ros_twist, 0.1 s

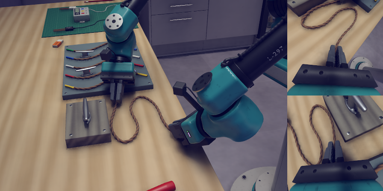R 788 -94 872, 40 63 -66, 84 -54 0, 6. L 706 115 872, 28 -75 -60, -94 -34 0, 6. Camera 1045 661 1383, -35 -77 -54, -90 43 -3

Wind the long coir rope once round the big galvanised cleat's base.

right_twist: {linear: {x: 0.002, y: 0.003, z: 0.045}, angular: {x: 0.00, y: 0.00, z: 0.00}}
right_gripper: {position: 0.000}
left_twist: {linear: {x: 0.003, y: -0.001, z: 0.030}, angular: {x: 0.00, y: 0.00, z: 0.00}}
left_gripper: {position: 0.000}
